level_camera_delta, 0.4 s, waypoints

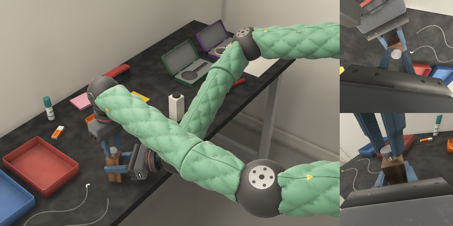R -206 924 898, -97 22 14, 15 0 99, 40. L -194 859 896, 0 100 -1, -71 -1 -71, 29. Camera 986, -2 63 78, 100 3 0

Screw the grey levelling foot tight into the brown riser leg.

R500500500500500501490 L500500501501603499471
